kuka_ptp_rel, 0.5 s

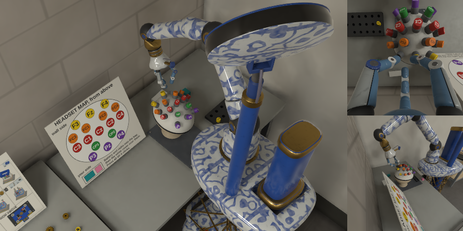R joints 14 40 29 85 -17 82 -48, 489 40 1014, -37 -6 -93, 35 92 -20, 25, tips 0 -20 146, 18 10 146, -17 10 146. Torso joints 576. Base. Camera -493 748 2331, 49 -37 -79, -61 -79 -1

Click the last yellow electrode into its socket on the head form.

PTP_REL {A1 15.31, A2 -11.43, A3 -1.26, A4 23.76, A5 -0.79, A6 -23.07, A7 -11.42}
GRIP(26.5)
SET_thumb({thumb_x 0.0, thumb_y -0.9, thumb_z -0.2})
SET_middle({middle_x -0.7, middle_y 1.0, middle_z 0.0})
